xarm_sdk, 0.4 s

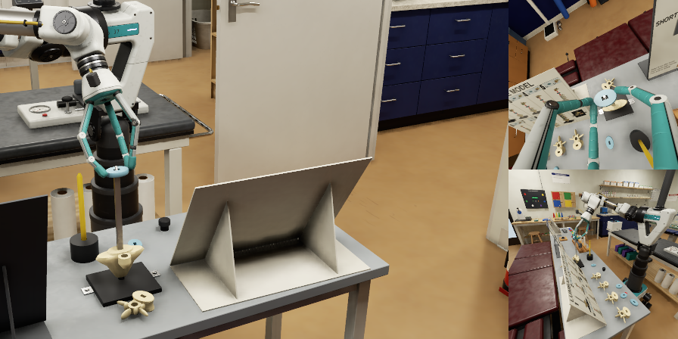R 584 -272 274, 58 2 -82, -71 -47 -52, 31, tips 0 -6 200, 47 28 200, -4 3 199. Base. Camera 1762 -908 849, -71 58 -40, 62 78 4
arm.set_servo_cartesian([584.2, -271.7, 273.9, -147.7, -15.1, -65.9])
arm.set_gripper_position(152)
arm.move_thumb(0.0, -6.5, 199.8)
arm.move_index(46.5, 27.7, 199.6)
arm.move_middle(-4.5, 3.5, 199.4)
base.move(0.0, 0.0, 0.0)

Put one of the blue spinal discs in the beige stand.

arm.set_servo_cartesian([584.3, -271.6, 229.3, -147.7, -15.1, -65.9])
arm.set_gripper_position(78)
arm.move_thumb(0.0, -5.9, 198.7)
arm.move_index(41.1, 24.8, 199.7)
arm.move_middle(3.1, 3.5, 196.6)
